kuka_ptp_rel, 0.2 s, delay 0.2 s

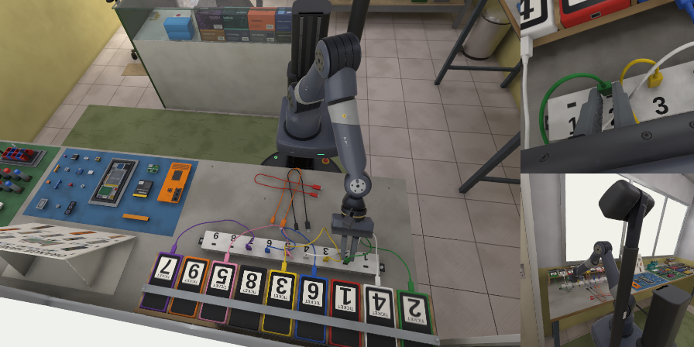R joints -22 39 92 -67 17 83, 628 165 65, 71 -1 -70, -2 -100 0, 15. Torso joints 463. Base. Camera 890 9 908, -52 -14 -84, -14 99 -8

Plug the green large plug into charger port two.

PTP_REL {A1 -0.05, A2 0.62, A3 -0.09, A4 -1.58, A5 -0.16, A6 1.69}
GRIP(0.0)
